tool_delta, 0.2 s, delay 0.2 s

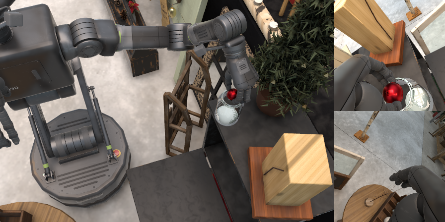R -331 623 320, 0 100 0, 30 0 -95, 96, tips 15 -12 123, 21 106 124, 4 106 125, -13 107 122, -28 104 102. L 199 895 534, -1 100 1, -47 -1 88, 30, tips 15 -23 124, 24 -68 125, 7 -69 125, -10 -43 56, -22 -42 51. Camera 1938, -1 88 47, 100 1 0

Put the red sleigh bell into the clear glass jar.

R500500500 L501500502500500500503t500501500i500499500m500499500r500501500l501501500
